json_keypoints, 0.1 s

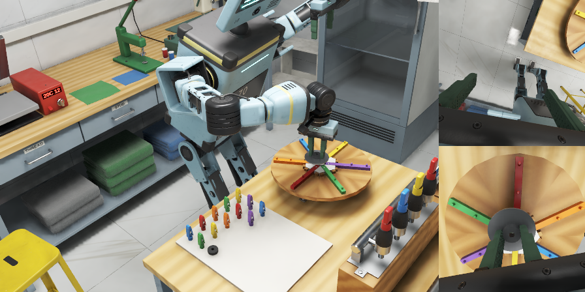R 482 -152 160, 0 0 -100, -99 -15 0, 26. L 276 257 399, 0 0 -100, 0 -100 0, 110. Base. Camera 1028 -1241 1023, -55 62 -56, 78 61 -8
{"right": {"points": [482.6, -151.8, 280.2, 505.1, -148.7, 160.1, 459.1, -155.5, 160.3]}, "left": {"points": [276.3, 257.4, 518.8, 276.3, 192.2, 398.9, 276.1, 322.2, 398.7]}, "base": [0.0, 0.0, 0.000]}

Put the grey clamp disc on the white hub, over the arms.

{"right": {"points": [482.5, -149.6, 276.3, 491.9, -148.0, 156.3, 472.1, -151.0, 156.4]}, "left": {"points": [276.4, 256.8, 519.5, 276.6, 191.6, 399.7, 276.4, 321.6, 399.4]}}
